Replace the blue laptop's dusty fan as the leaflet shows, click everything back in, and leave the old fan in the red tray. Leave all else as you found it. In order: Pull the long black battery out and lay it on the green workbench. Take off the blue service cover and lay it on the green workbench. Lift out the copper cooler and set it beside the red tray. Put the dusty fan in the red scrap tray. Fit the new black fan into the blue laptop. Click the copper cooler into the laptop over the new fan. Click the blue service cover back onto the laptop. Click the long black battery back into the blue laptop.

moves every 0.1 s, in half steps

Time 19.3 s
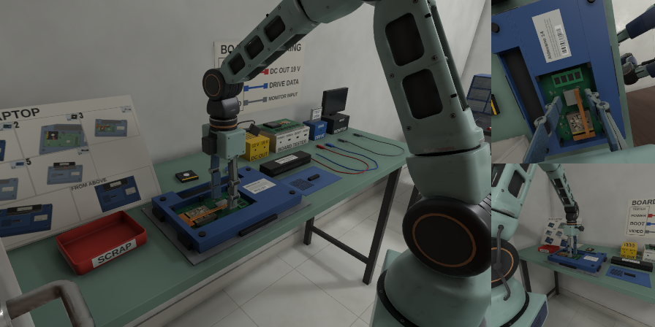C525 R491599415500600500566500425054e548481369

R500512500
R500506502
hold
hold
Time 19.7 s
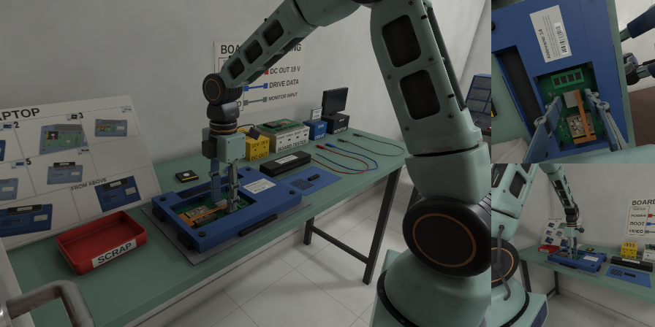C525 R491601415500600500566500425054e548482370

R500500500500500500460
R500500500500500500460
R500500500500500500460
R500500500500500500460
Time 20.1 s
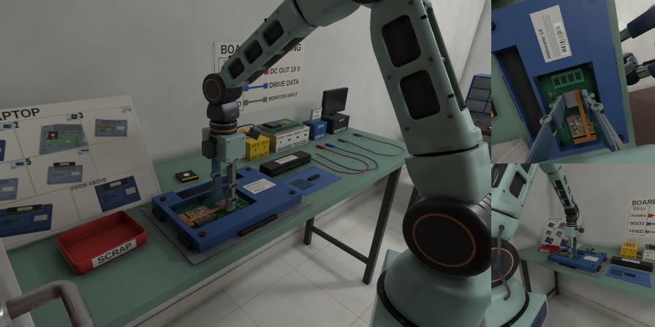C525 R491601415501600500566500425036e548482370

R500500500500500500464
hold
R500498500
R500488500
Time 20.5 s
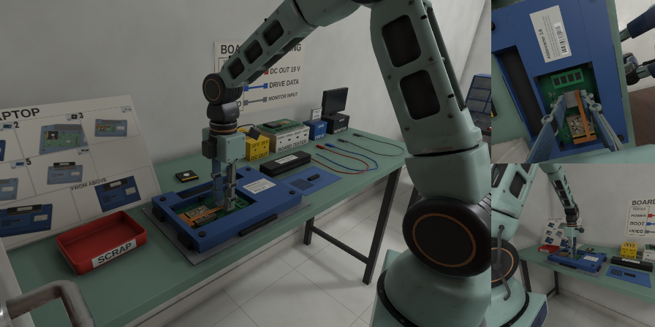C525 R491601415501600500566500425035e548482370

R500478500
R500470500
R500470500
R500480500
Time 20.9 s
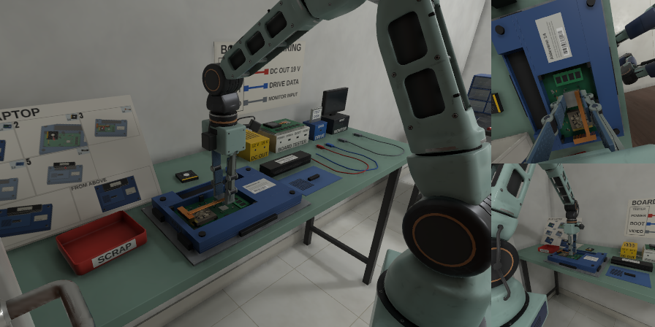C525 R491595415500600500566500425035e550480368

hold
hold
R492490490
R482482475
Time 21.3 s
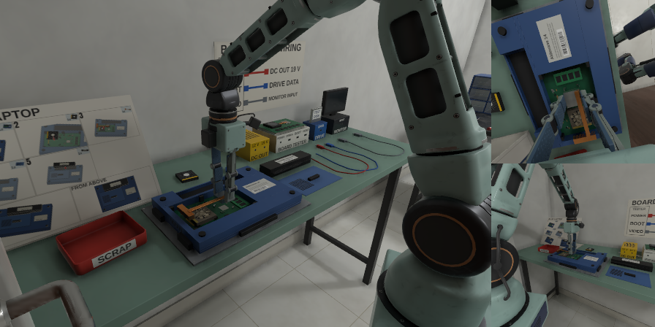C525 R490594414501600500566500425035e550480367

R467482452
R455488435
R447494423
R444496420
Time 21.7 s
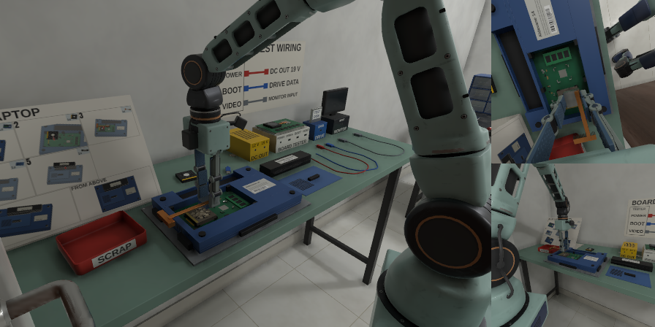C525 R481591401501600500566500425035e548479363

R442498419
R442500419
R443502417
R443502417
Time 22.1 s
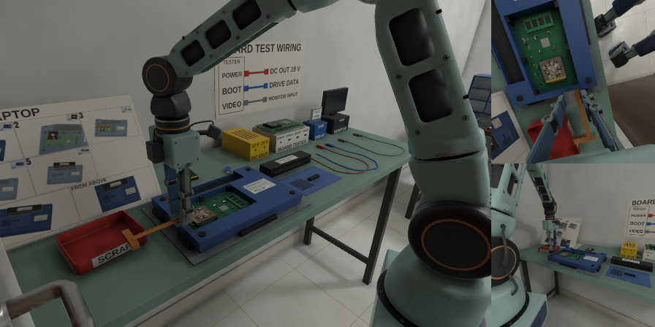C525 R468591383501600501566500425035e542480359

R443506417
R444516420
R450534429
R457550442
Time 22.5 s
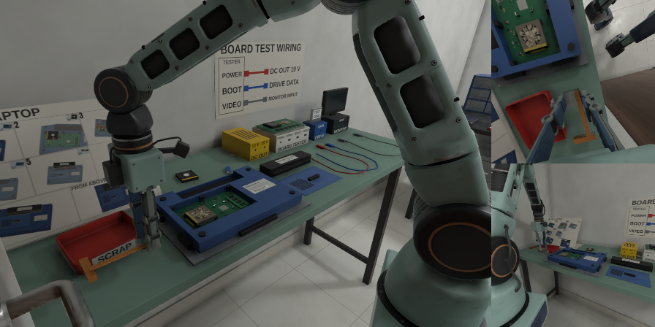C525 R456595366501600501566500425035e533484356

R474554464
R489546485
R499532496
R500520500500500502500
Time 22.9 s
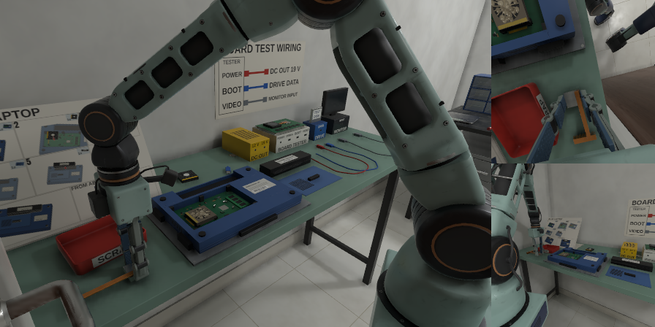C525 R453605361501600500566500425035e527488356

hold
R500504502
hold
hold
R500502502
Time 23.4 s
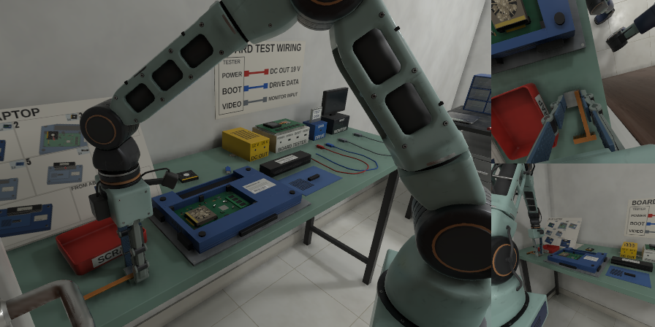C525 R453605361501600500566500425035e526488356

R500502502500500500519
R500500502
hold
hold
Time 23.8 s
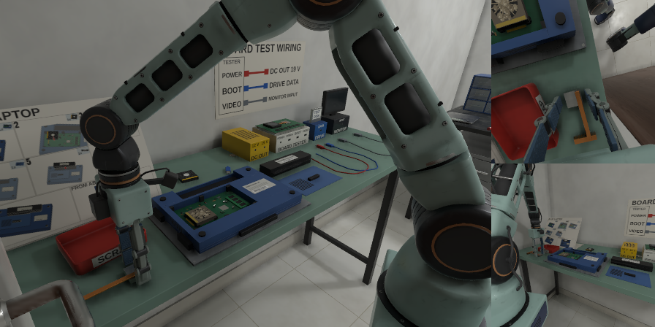C525 R453605361501600500566500425054e526488356

R500498500
R500484500
R503464503
R512448519
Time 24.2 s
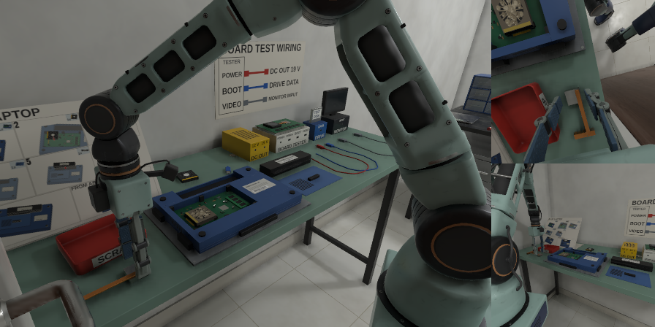C525 R453600362501600500566500425054e528487355

R523440539500500500518
R536452561
R544470577
R549486585
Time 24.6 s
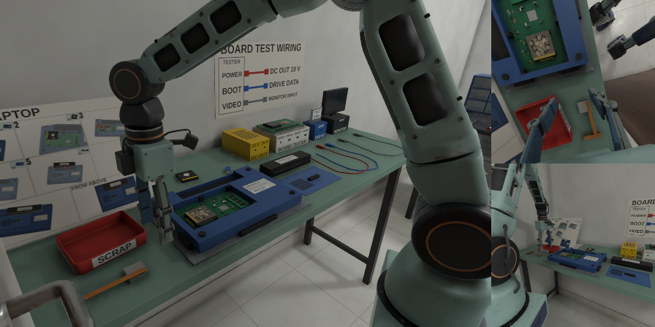C525 R462591376500600500566500425072e537482357

R552494588
R552500588
R552504588
R544508577
